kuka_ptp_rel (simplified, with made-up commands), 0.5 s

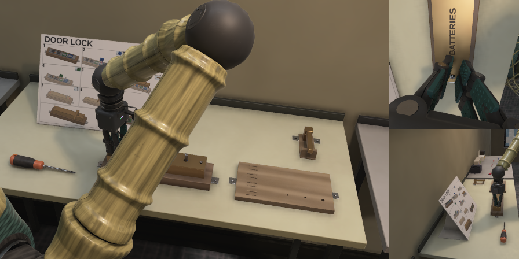R joints 143 23 38 121 -53 -53 159, 605 -86 86, 0 -2 -100, -99 14 -1, 16. Torso joints 519. Base. Camera -261 -536 910, 76 19 -62, 28 -96 5

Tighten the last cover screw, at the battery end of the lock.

PTP_REL {A1 -5.75, A2 5.32, A3 7.34, A4 -0.69, A5 -7.40, A6 -6.13, A7 -37.77}
SET_torso({t1 1.4})
